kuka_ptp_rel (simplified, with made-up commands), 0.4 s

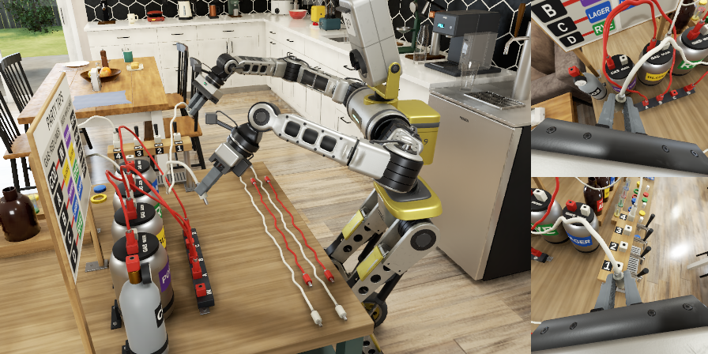R joints 106 44 -92 77 -95 60 -7, 652 -230 1066, 66 19 -72, 57 -76 32, 16. L joints 123 69 -103 90 -97 70 1, 558 424 1093, 67 7 -74, -24 -92 -30, 16. Torso joints 339. Base. Camera 460 1260 1535, -4 -89 -45, -100 6 -2

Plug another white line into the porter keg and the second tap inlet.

R: PTP_REL {A1 -2.48, A2 -4.64, A3 1.09, A4 -6.24, A5 -7.04, A6 -9.23, A7 15.65}
R: GRIP(0.3)
L: PTP_REL {A1 -6.78, A2 -8.79, A3 -0.12, A4 -8.46, A5 -8.41, A6 -13.33, A7 18.60}
L: GRIP(0.3)
